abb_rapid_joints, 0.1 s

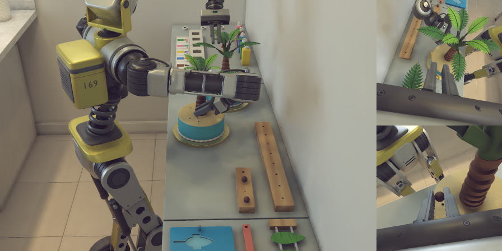R joints 87 37 -115 93 -34 69 -109, 323 -71 132, -63 53 -57, 65 76 0, 19. L joints 114 28 -119 69 -19 80 88, 483 69 328, -32 -63 -71, -88 47 -2, 11. Torso joints 452. Base. Camera -409 -1335 1001, 40 74 -54, 87 -48 -1
T_ROB_R: MoveAbsJ [86.5,37.0,-115.0,92.6,-33.8,69.1,-108.9], vmax, fine, tool0;
T_ROB_R: g_MoveTo 19.0;
T_ROB_L: MoveAbsJ [113.6,27.9,-118.6,69.0,-19.2,79.8,88.1], vmax, fine, tool0;
T_ROB_L: g_MoveTo 11.1;
Set_torso [452.1];
Set_base [0.0,0.0,0.0];

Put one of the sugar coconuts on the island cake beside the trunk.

T_ROB_R: MoveAbsJ [86.0,37.0,-115.0,91.9,-34.0,69.3,-109.5], vmax, fine, tool0;
T_ROB_R: g_MoveTo 17.7;
Set_base [-0.1,0.0,0.0];
